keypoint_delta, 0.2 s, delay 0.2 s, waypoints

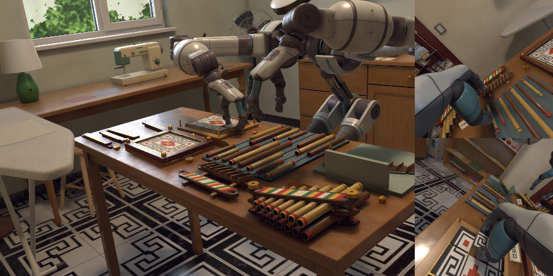R 58 428 1470, -1 100 0, 65 0 -76, 45, tips 22 24 153, 30 90 154, 6 90 154. L 139 288 1093, 0 100 0, 83 0 56, 58, tips 22 -19 153, 30 -97 155, 6 -97 155. Base. Camera 1265, -3 31 95, 99 10 0

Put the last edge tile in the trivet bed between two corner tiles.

R500500500503500496498500504t499499500m500500500 L501500500494500498502499503t500500500i500500500m500500500 B500500500
